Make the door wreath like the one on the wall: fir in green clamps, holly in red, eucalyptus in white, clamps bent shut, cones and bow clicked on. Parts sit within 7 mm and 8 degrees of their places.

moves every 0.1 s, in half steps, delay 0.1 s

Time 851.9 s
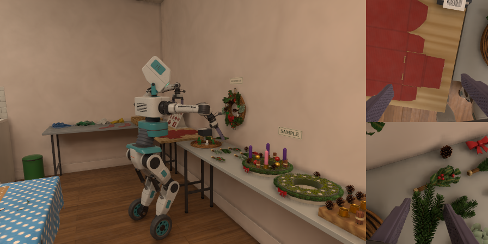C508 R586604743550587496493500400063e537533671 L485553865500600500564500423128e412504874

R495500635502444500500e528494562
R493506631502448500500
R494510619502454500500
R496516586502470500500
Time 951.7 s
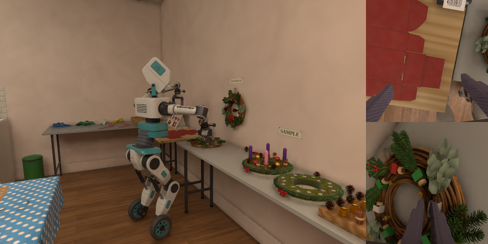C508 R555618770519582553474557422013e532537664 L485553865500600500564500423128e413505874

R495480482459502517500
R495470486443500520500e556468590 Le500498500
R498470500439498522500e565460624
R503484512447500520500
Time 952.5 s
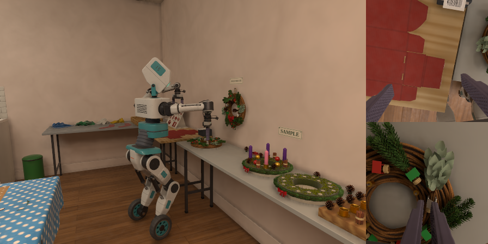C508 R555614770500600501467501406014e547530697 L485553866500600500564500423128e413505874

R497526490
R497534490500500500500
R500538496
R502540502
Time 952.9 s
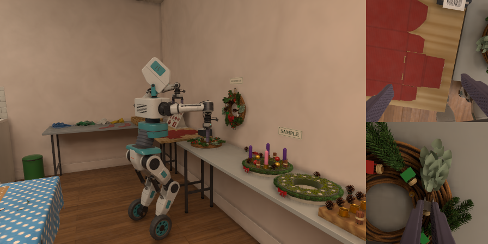C508 R554617769500600500467500406015e547531696 L484553865500600500564500423128e413505874

R502536506
R502540506
hold
hold
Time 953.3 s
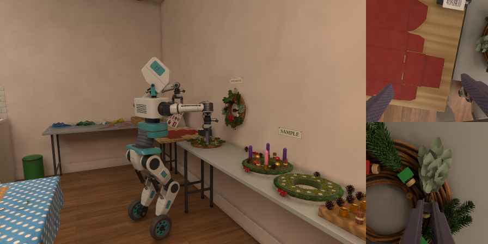C508 R554619768500600500467500406014e548532697 L484553865500600500564500423128e413505874

hold
R502524506
R502502506
R504460504
R512420495502498496507
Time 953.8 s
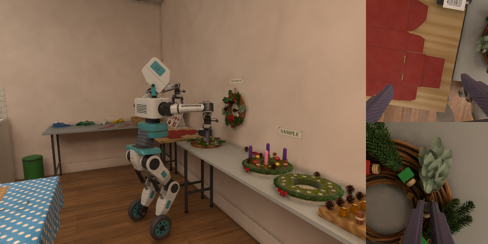C508 R554619769500600499467499405014e548532697 L485553865500600500564500423128e412505874

R542424473505488490500e487468457
R577458449505478484513
R598484435505472478500
R604496433504470476516
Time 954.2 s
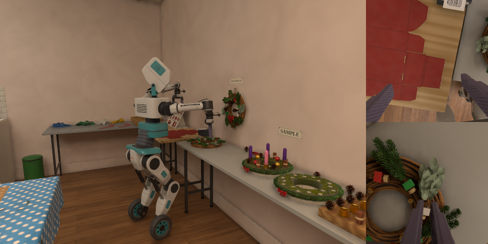C508 R563606763507600503476504403017e545528688 L485553865500600500564500423128e412505874

R604500431502470476500
R604502431500470474507
R604502431498472474500
R604500433498472474507
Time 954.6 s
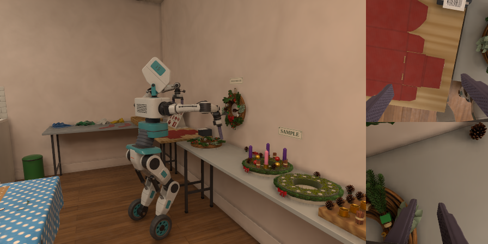C508 R586605748523597508499509400040e539531674 L485553865500600500564500423128e412505874

R604500433498472474500
R602500431496474472505
R598506433496478474500
R588516442497482478500
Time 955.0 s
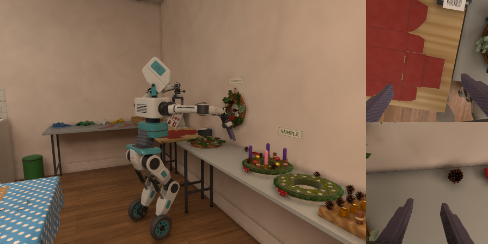C508 R609605733539591513521505402052e534534667 L485553865500600500564500423128e412505874

R563522458497488486500e498502502
R537524477e504498506
R516516493500500496500e504500504
hold
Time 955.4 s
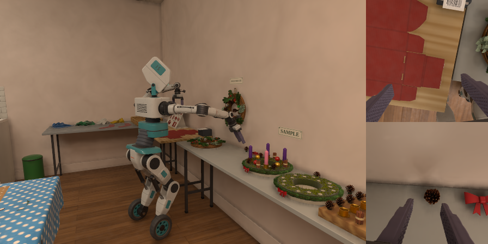C508 R623609723547587516531501405052e534534666 L485553865500600500564500423128e412504874

hold
hold
hold
R512512499
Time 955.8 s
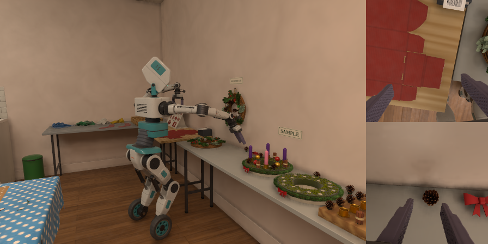C508 R623610723548586515530500405052e534534666 L485553865500600500564500423128e412504874

R526528496
R534544500
R536550504
R530546506
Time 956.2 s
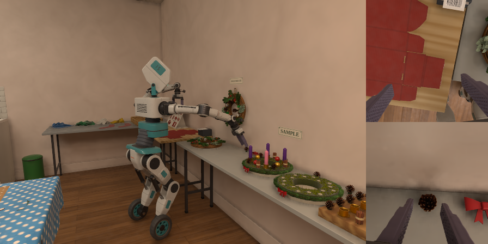C508 R629617723548586515530500405052e537536671 L485553865500600500564500423128e412504874

R522536504500500500500e520508533
R512520503e509500519
R504504502
hold
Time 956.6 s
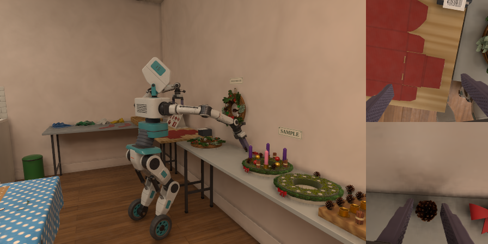C508 R633623724548586515530500405052e541537677 L485553865500600500564500423128e412505874

R498500500500500500460
R500500500500500500460
R500500500500500500460
R500500500500500500460
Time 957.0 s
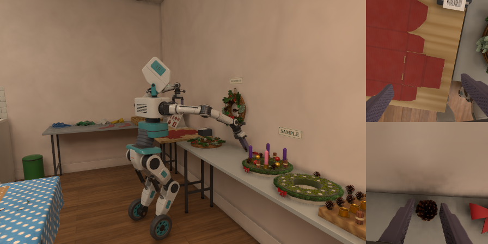C508 R633623724548586515530500405039e541537677 L485553865500600500564500423128e412505874

R500500500500500500490
R500500500500500500490
R500500500500500500490
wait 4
R500482500
R498460500
R494430506
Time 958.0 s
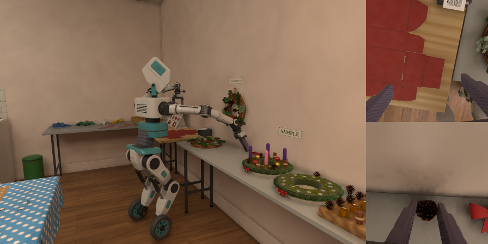C508 R633623724548586515530500405038e541537677 L485553865500600500564500423128e412505874

R485412517
R461434549
R439470578
R426492595500498500500
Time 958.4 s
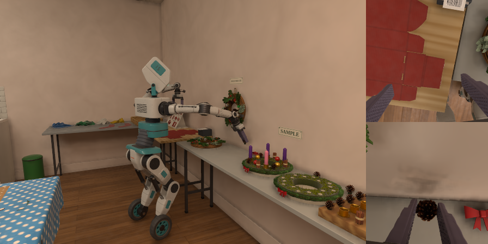C508 R629607729548586516530500405038e538533673 L485553865500600500564500423128e412505874

R424498597e511492521
R422500595e516488531
R422500595500498502500e519486539
R424502595
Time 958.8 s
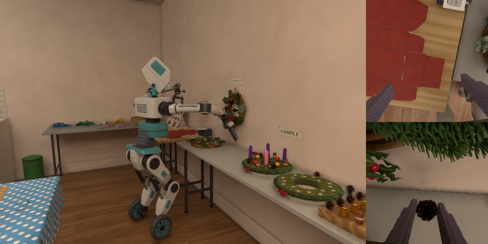C508 R615605747548586516531500405038e541531677 L485553865500600500564500423128e413505874

R424502595
R422502595
R422500595
R424500595500498500500
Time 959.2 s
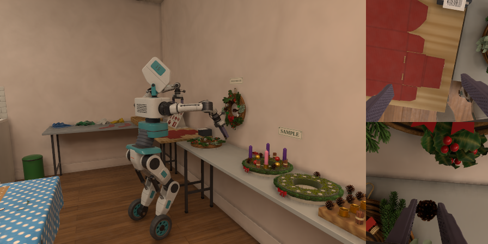C508 R596606770548586516532500405038e545530689 L485553865500600500564500423128e413505874

R424500595
R426504591e510492590
R434508585502498502500
R452514561
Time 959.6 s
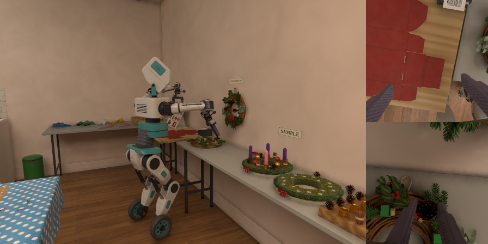C508 R579606791548586516532500405038e549528707 L485553865500600500564500423128e413505874

R470520536
R487514515
R496504504
hold
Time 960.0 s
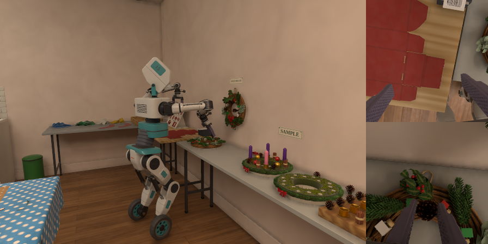C508 R572609800547587517533501406038e549530717 L485553865500600500564500423128e413505874

hold
R502508498
R502514496
R502514496
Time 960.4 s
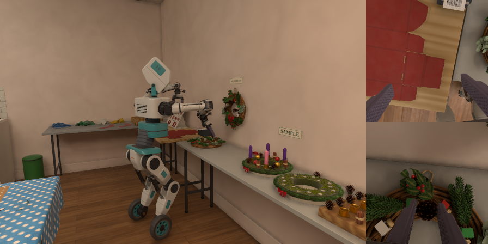C508 R572610800547587517533501406038e549530717 L485553865500600500564500423128e413505874

R500510498
R500510500
R500510500
R500510500
